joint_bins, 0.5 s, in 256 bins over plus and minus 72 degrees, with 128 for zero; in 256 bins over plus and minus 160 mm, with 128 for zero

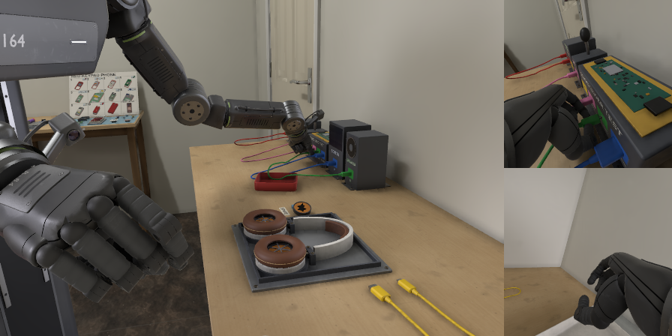R joints -12 57 -18 130 -20 -48 102, 476 -272 207, 62 24 -75, 76 -42 49, 10, tips 14 23 91, 15 56 91, 5 36 62, -8 34 56, -18 33 50. L joints 8 33 28 58 -16 -55 106, 381 709 26, 43 25 -87, 49 -87 0, 0, tips 13 -30 90, 15 -47 92, 6 -38 53, -8 -36 47, -18 -35 43. Torso joints 820. Base. Camera 603 -460 343, -33 90 -29, 94 34 -4

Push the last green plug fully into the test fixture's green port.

128 128 128 128 128 128 128 33 128 128 128 128 128 128 128 128 128 128 128 128 128 128 128 130 128 127 126 127 129 128 0 128 128 128 128 128 128 128 128 128 128 128 128 128 128 128 128 128 128 128
